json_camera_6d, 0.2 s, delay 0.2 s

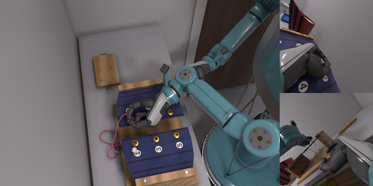R 178 -16 1011, -20 84 -50, -98 -16 13, 12, tips 18 28 107, 17 66 108, 6 44 74. L -42 73 857, -95 14 29, 1 -89 45, 0, tips 18 -39 107, 19 -49 108, 7 -45 63. Base. Camera 1674, -3 -52 -85
{"right": {"position": [0.178, -0.016, 1.011], "rotation": [-0.024, -0.520, -0.854, -0.979, -0.162, 0.127], "gripper": 0.012, "thumb": [0.018, 0.028, 0.107], "index": [0.017, 0.066, 0.108], "middle": [0.006, 0.044, 0.074]}, "left": {"position": [-0.042, 0.073, 0.857], "rotation": [-0.323, -0.429, -0.844, 0.005, -0.892, 0.451], "gripper": 0.000, "thumb": [0.018, -0.039, 0.107], "index": [0.019, -0.049, 0.108], "middle": [0.007, -0.045, 0.063]}, "base": [0.000, 0.000, 0.000]}

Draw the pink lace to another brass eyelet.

{"right": {"position": [0.178, -0.016, 1.011], "rotation": [-0.024, -0.520, -0.854, -0.979, -0.162, 0.127], "gripper": 0.012, "thumb": [0.018, 0.028, 0.107], "index": [0.018, 0.066, 0.108], "middle": [0.006, 0.044, 0.075]}, "left": {"position": [-0.037, 0.081, 0.870], "rotation": [-0.355, -0.518, -0.778, 0.175, -0.854, 0.489], "gripper": 0.000, "thumb": [0.021, -0.055, 0.096], "index": [0.023, -0.035, 0.096], "middle": [0.007, -0.044, 0.063]}, "base": [0.000, 0.000, 0.000]}
